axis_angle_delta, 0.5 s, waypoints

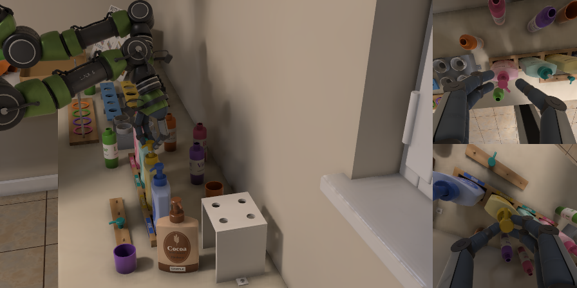R 594 -64 203, -5 9 -99, -55 83 10, 11, tips 0 -14 144, 12 17 147, -12 11 145. L 618 165 241, 4 -1 -100, -21 -98 0, 35, tips 0 27 145, 12 -26 146, -12 -26 147. Base. Camera 431 -1274 812, 24 86 -45, 96 -27 0

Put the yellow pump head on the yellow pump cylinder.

right position: 0.0 0.0 -2.0; rotation: -0.36 0.74 -0.56 0.2; gripper: 0.0; thumb: 0.0 2.4 -1.2; index: 0.0 -2.8 -1.4; middle: 0.0 -1.3 -0.6
left position: 0.1 0.0 0.0; rotation: 0.89 0.09 0.46 0.8; gripper: 3.5; thumb: 0.0 0.0 -0.1; index: 0.0 -0.1 0.0; middle: 0.0 0.0 0.0
base: 0.0 0.0 0.0
